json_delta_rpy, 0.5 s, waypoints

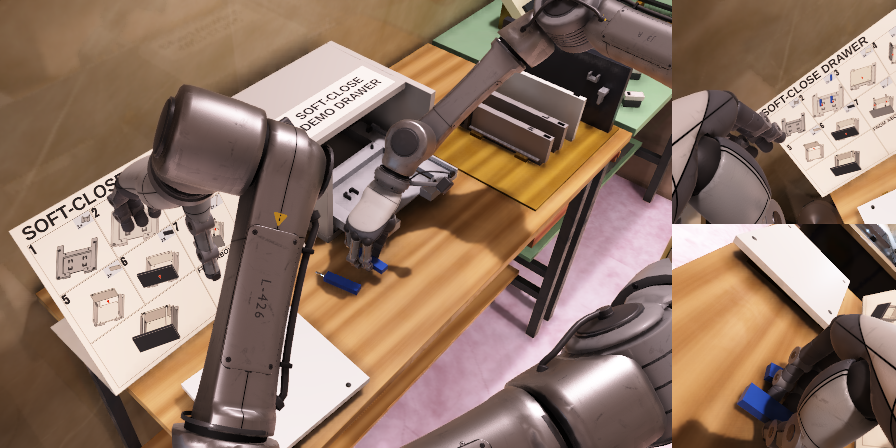R 584 3 34, 6 0 -100, -3 100 0, 13, tips 16 35 134, 26 64 135, 7 64 136, -10 44 65. L 545 398 427, 0 0 -100, -100 0 0, 104, tips 9 10 133, 25 -112 135, 7 -113 135, -11 -113 131. Base. Camera 66 667 976, 47 -52 -71, -74 -67 0

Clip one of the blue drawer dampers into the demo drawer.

{"right": {"position": {"x": 23.8, "y": -37.8, "z": 62.2}, "rotation": {"roll": 0.1, "pitch": -4.4, "yaw": -0.8}, "grip": 0.00, "thumb": {"thumb_x": 1.7, "thumb_y": 19.1, "thumb_z": -6.7}, "index": {"index_x": -1.6, "index_y": -9.6, "index_z": -3.2}, "middle": {"middle_x": -1.3, "middle_y": -9.2, "middle_z": -4.3}, "ring": {"ring_x": -1.0, "ring_y": 1.3, "ring_z": -4.0}}, "left": {"position": {"x": -0.5, "y": 0.4, "z": 0.2}}, "base": {"forward": 0.0, "left": 0.1, "turn_left": 0.0}}
